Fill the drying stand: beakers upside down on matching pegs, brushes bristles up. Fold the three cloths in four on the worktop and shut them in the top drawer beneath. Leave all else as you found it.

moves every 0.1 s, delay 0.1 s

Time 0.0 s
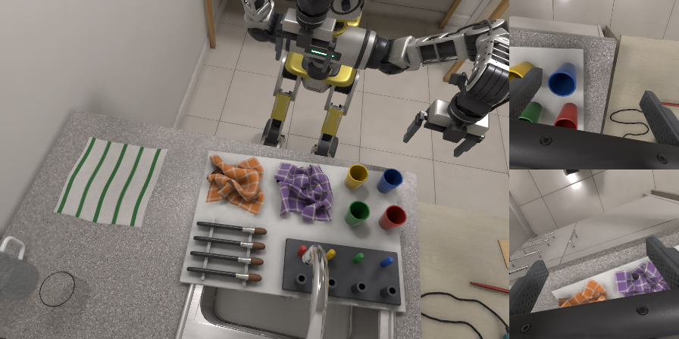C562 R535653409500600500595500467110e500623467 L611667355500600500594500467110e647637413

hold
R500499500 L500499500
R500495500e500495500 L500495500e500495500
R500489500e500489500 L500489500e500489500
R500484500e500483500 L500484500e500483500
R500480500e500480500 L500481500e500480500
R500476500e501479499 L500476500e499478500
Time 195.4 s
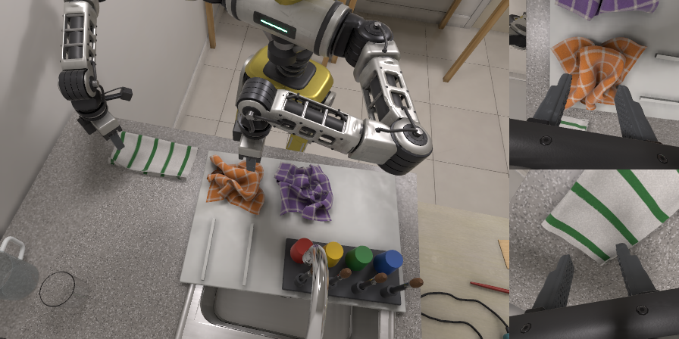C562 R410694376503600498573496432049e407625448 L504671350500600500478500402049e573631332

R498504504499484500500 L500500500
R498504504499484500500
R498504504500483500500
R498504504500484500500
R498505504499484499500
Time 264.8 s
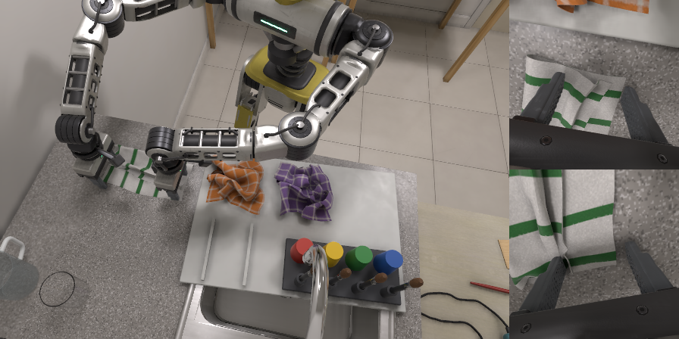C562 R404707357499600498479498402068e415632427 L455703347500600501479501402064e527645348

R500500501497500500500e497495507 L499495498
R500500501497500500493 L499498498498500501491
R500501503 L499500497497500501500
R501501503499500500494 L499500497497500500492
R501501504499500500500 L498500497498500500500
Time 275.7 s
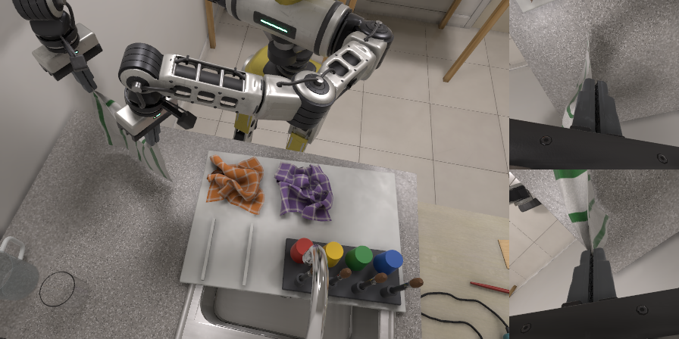C562 R412646383500600500432500427002e413602454 L448652349482598502433489427002e527618351

R506500514500515500500 L490500493499514505500
R506500513500515500500 L490500494499514505500
R507500512501514500500 L489500496499514505500
R509500510501514500500e502496510 L489500498498514506500
R510500509500515500500e502496510 L489500499497514506500
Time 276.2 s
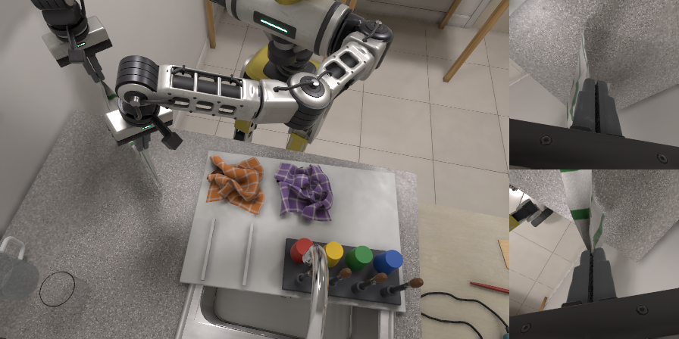C562 R416646390500600501415500448002e413601461 L442652346474596505417480448002e525620351

R512500508500515500500e502497510 L488500501496513506500
R513501508500514499500 L487501503496513507500
R513500507500514500500 L488501504496513507500
R513500507500514500500 L489501504496513507500
R513500507500514500500 L488500504496513506500
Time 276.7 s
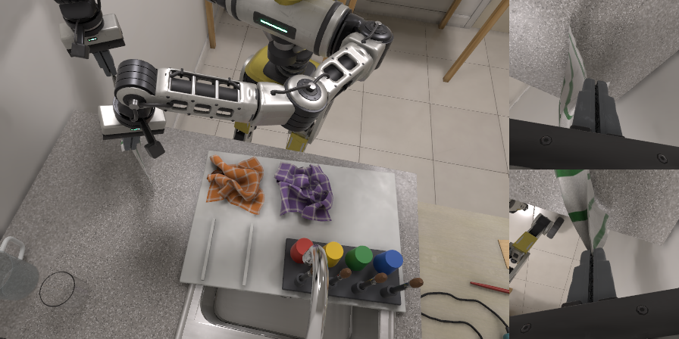C562 R422646394500600500404500473002e413600465 L436652347464593505410467472002e524622352

R513501507500515500500 L487500504496513506500
R513500507500515500500 L487500504495513507500
R514500507500514500500 L488501504495513507500
R514501507500514500500 L489501504496514507500e499501500
R513501507500514499500 L488501504496513507500
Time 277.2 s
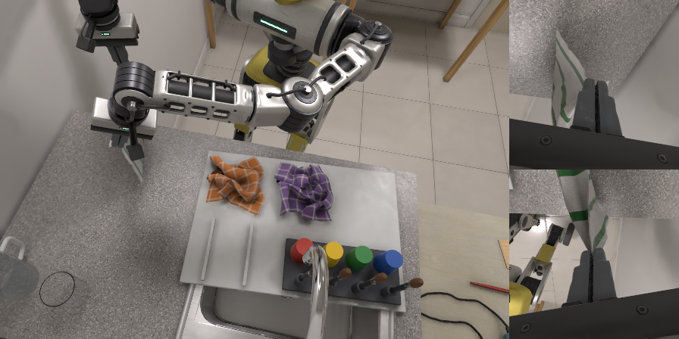C562 R429647398499600500400499500002e414599469 L429653349455589508411455498002e522624353

R513501506500514499500 L489500503496512506500
R512502506500513500500 L491502503497512505500
R511504504500510500500e504495503 L495504502497509504500
R511506502500507500500 L499507501498506502500
R510509500 L503509499498503500500
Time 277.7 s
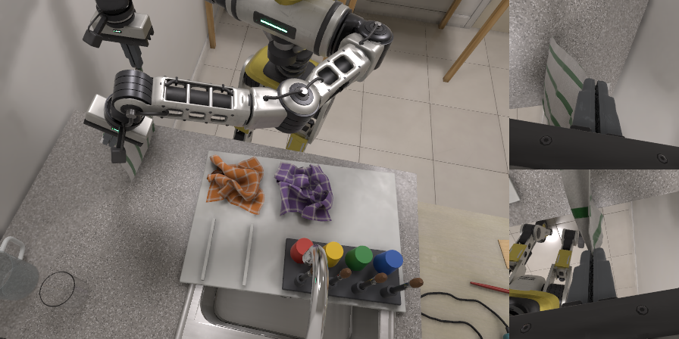C562 R436648401500600500402500521002e415597470 L425654350450586511416448517002e522626353

R509511498500501500500 L506511499499501498500
R509513498 L508512498499501497500
R511513497 L510513497499501496500
R513513496 L512513496499500495500
R514513496 L514513496499500494500
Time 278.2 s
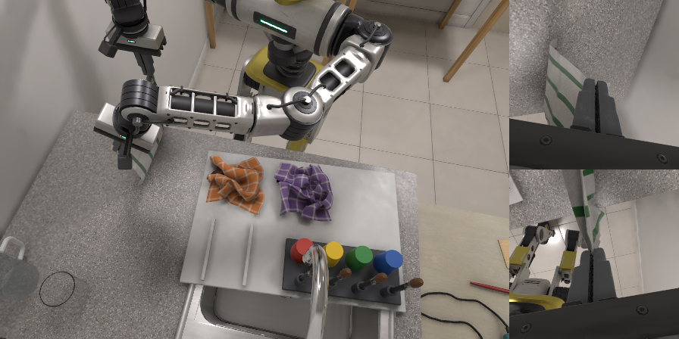C562 R442655400500600500402500521002e415597467 L430661349455589510414454520002e524629350

R515514496 L515512496498500494500
R516514496 L515512496498500493500
R517513495 L515513496498500493500
R517513495 L515513495498500493500
R517514495 L515513495498500494500
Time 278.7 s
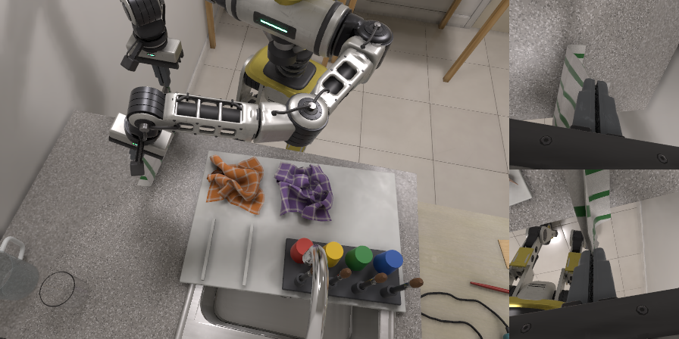C562 R450663398500600500402500521002e416595460 L438668347466594507408465520002e527631348

R516514496 L516512496498500494500
R516514496e505494485 L516512496498500493500
R517514496 L515512496499500493500
R517513495 L515513496499500494500
R516513495 L516513496498500494500e507500495
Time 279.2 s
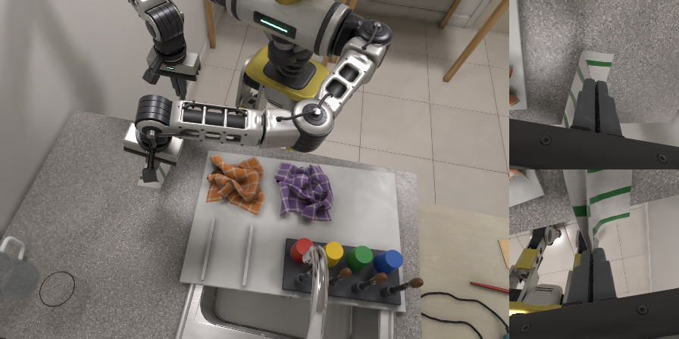C562 R460670396500600500402500522002e419593452 L446674345477597505405477521002e530633345

R517513495 L516513495498500493500
R517513496 L515512496498500493500
R517513495 L516513495498500493500
R516514495 L516513495498500494500
R516513495 L516513496499500494500
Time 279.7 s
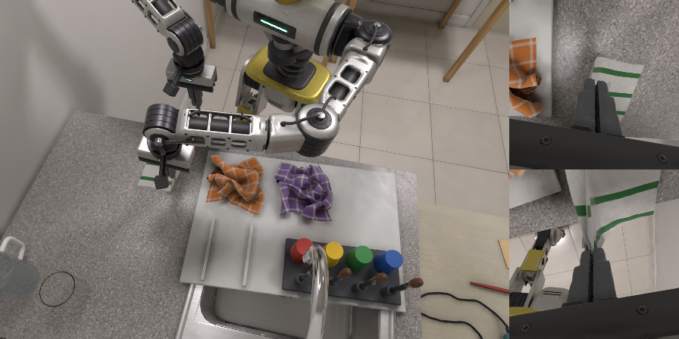C562 R469678394500600500402500521002e423593441 L455681343489599502403489522002e533634343

R517513496 L516512496499500494500
R515512496 L514511496498500494500
R513510496 L512509496498500495500
R509507497 L509507498499500496500
R506504498 L506504499
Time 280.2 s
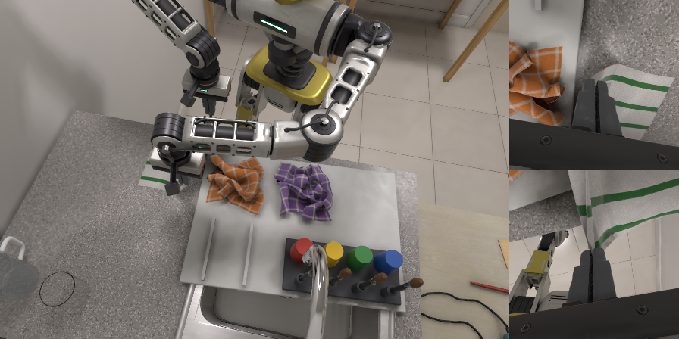C562 R477684393500600500402500521002e428593432 L462687342499600500402499522002e535636342

L503502499500500499500
hold
hold
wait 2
R499499500 L498498500
R497496500 L496496501500500501500
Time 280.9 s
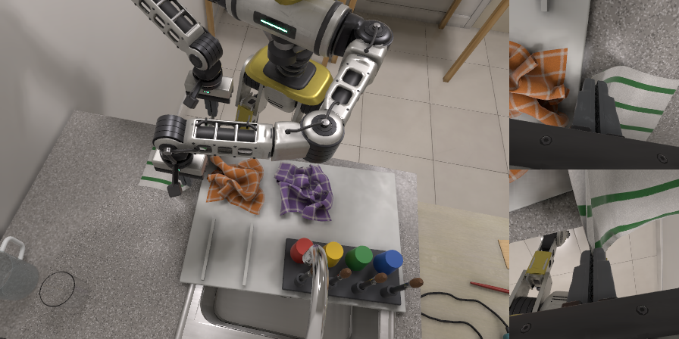C562 R477684392500600500402500521002e428593432 L463687341500600500402500522002e535636342

R493492501 L494492501500500502500
R491488501 L492489501501500503500
R489485501 L490486500501500504500
R487483501 L488485500501500505500
R487483501e496496517 L487484501501500505500
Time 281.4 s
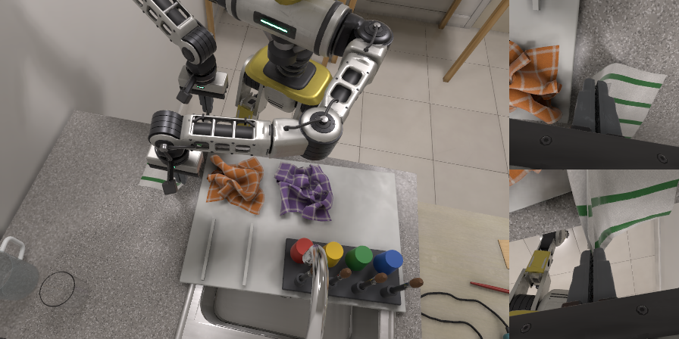C562 R473678392500600500402500521002e425593438 L459682341494600501402494521002e533633343

R487483501e497496516 L487484501501500505500
R486483501e496498516 L488484501502500505500
R486483500 L488484501502500505500
R487485500 L487485500501500505500
R486486500 L487487499501500505500
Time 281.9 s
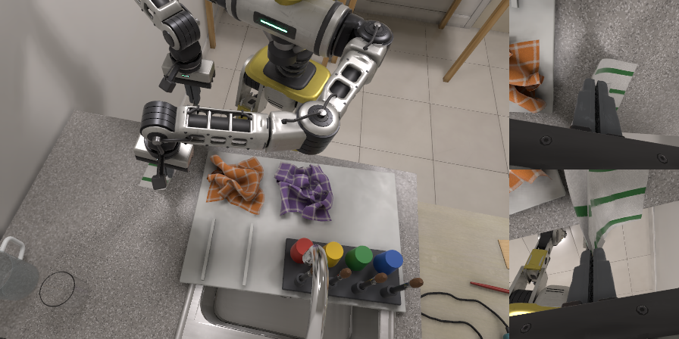C562 R465669392500600500402500521002e422592447 L452673342485599504403485521002e531630345

R486488500 L487489499501500505500
R486490500 L487491499501500505500
R488493499 L489493499501500504500
R492497498 L493496498
R498502498 L499501498e500497500
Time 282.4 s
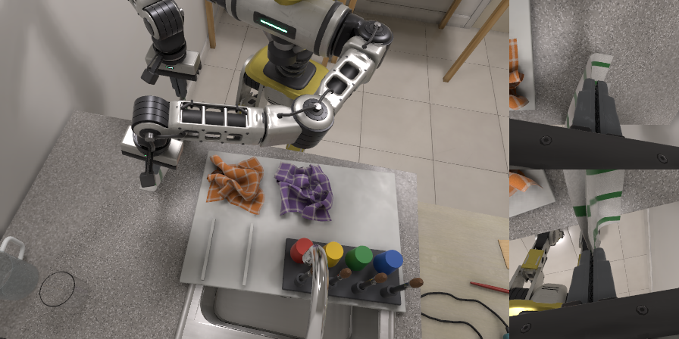C562 R458663392500600500402500521002e420593451 L446668341477597505405477521002e528629347

R504507498 L504506497499500499500
R510511497 L509510497499500497500
R512513496 L511513497499500495500
R513514496 L512514497499500495500
R514514497 L513514497499500495500
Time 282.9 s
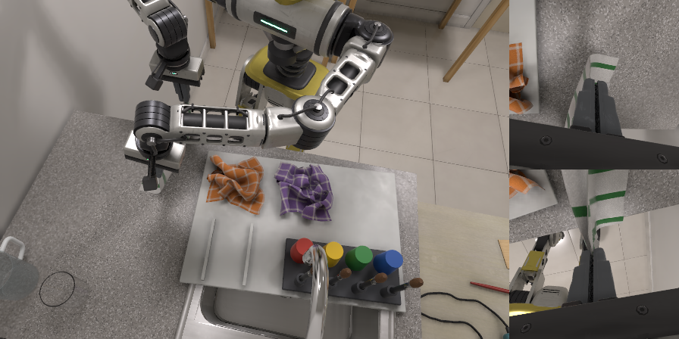C562 R462668390500600500402500521002e422593445 L449673339482598504404482521002e530630346

R514514497 L513513497499500495500
R513514497 L513513497499500495500
R513515497 L512513496498500495500
R513514496 L512513496498500495500
R513514497e509499485 L512513497499501495500
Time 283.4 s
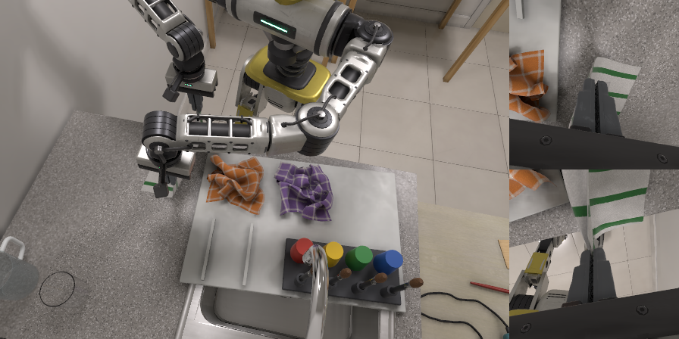C562 R469676389500600500402500521002e425593437 L456680338491600502403491521002e532633344

R513514497 L513513498499501495500
R512512497 L512512497499500496500
R510510497 L509510497499500496500
R507508498 L506507498499500497500
R505505499 L504504500
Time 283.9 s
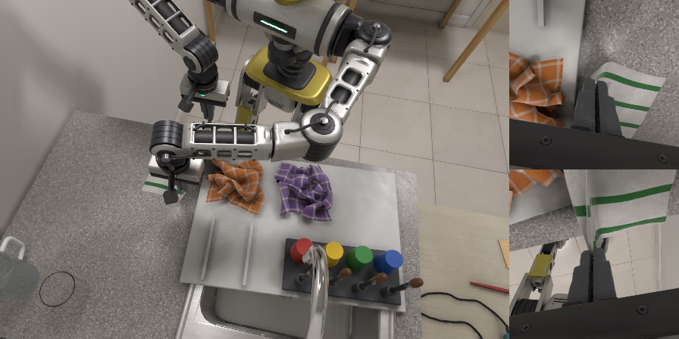C562 R476683388500600500402500521002e429594430 L462686337499600500402499522002e534636343

L502502500
L501501500
hold
L500500500
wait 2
R498500501 L498500501
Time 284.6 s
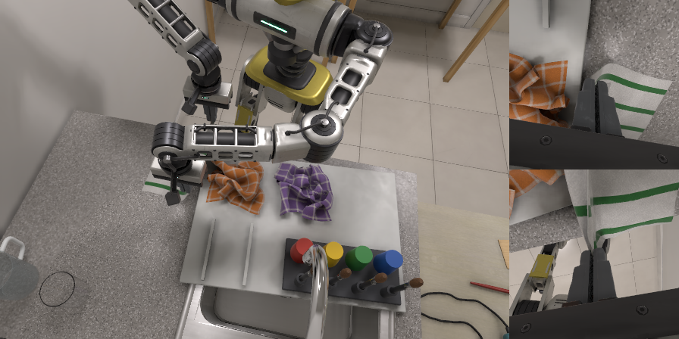C562 R477684388500600500402500521002e429594430 L463687337500600500402500522002e535636342

R495501502 L495501502500500501500
R491501503500500499500 L491502503501500502500
R488502504499500498500 L488502504501500503500e495500504
R485502506499501498500 L485502506501500504500e493499505
R484502507500501498500 L484502506501500505500e493501504
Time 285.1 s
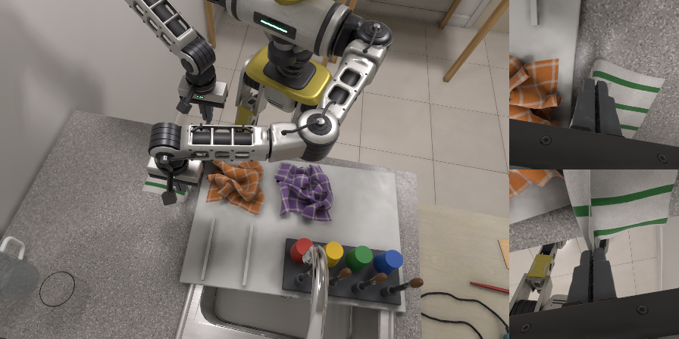C562 R472684389502600499402502521002e425595434 L458688338496600501403496522002e532636344

R483503507500500497500 L483504507501500505500e493503505
R483505507499500497500 L483505506501500505500
R484507507499500497500 L484506506501500505500
R485508507499500497500e485515517 L485507507502500506500
R486509506499500497500e483521517 L485509506502500506500
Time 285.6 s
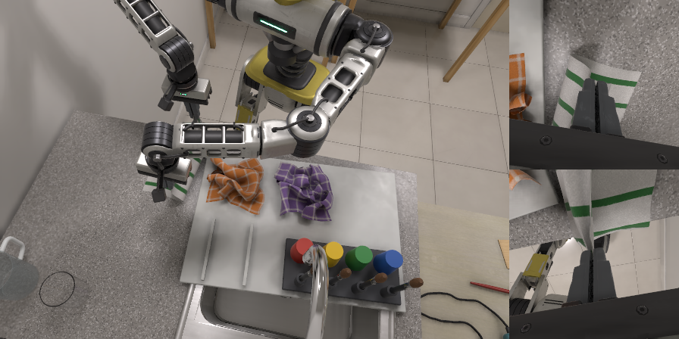C562 R463687392507600498403508522002e416601444 L449690341487599503403486522002e528639346

R486509506499500496500e485520518 L485509507502500506500
R486509506499500496500e487520519 L486509507501500505500
R486510506499500496500e487522519 L487509506501500505500
R488510506499500497500e490519517 L487509505501500505500
R489511505499500497500 L489508505501500504500
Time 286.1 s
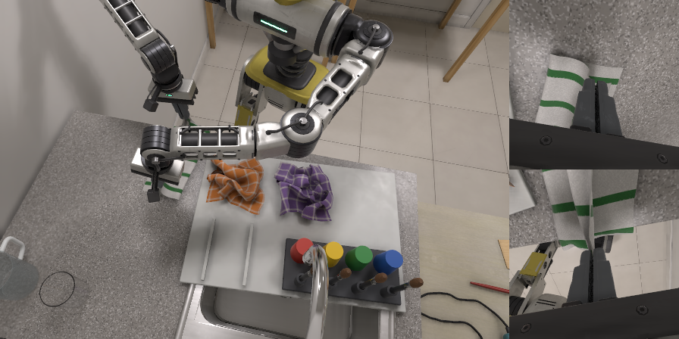C562 R455692395515599497403515521002e409612453 L442695344477597505405476521002e526643349

R491511504499500496500e493517514 L492509504501500503500
R492511504499500496500e493520514 L492509503501500503500
R492512504499500496500 L493510503
R493512503499501496500 L493510504500500502500
R494511503499501497500 L494508503500500502500
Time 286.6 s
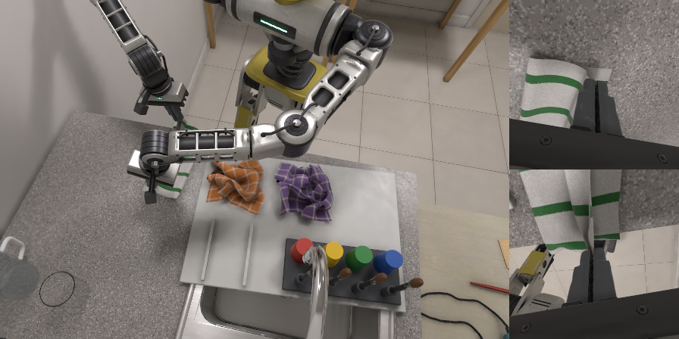C562 R450698397522598495405522521002e406621460 L437700346472596506407471521002e524646351

R495511503499500497500 L495507502
R496510502 L497507501501500501500
R497509501 L498507501
R498507501 L498505500
R499506501e499507501 L498503501
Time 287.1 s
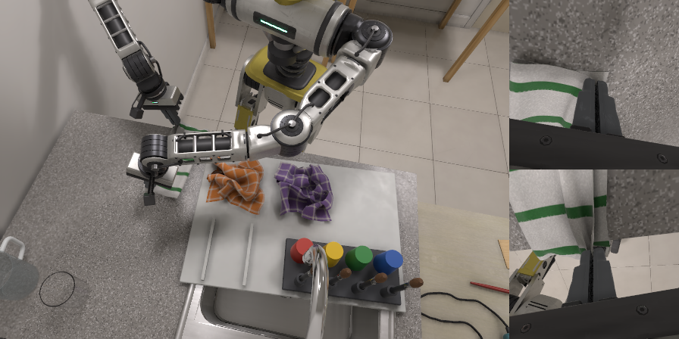C562 R448704398525597494406526521002e405624462 L435704347470595507407469521002e522648352

R500505501e499509501 L499502500
R500503500e499507501 L500502500
R500501500 L500501500
hold
hold
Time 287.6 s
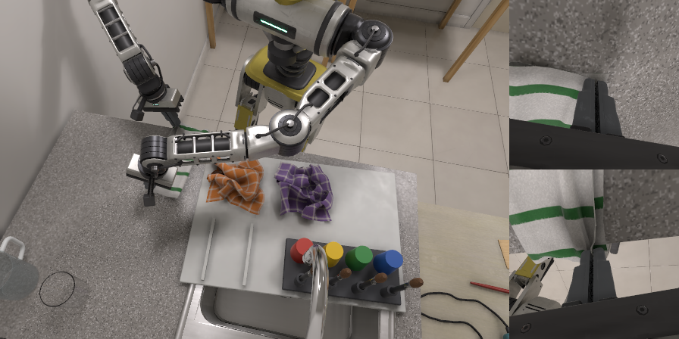C562 R448705398525597494406525521002e404627462 L434705347470595507407469521002e522649353

hold
R500500500500500500520 L500500500500500500520
hold
hold
hold
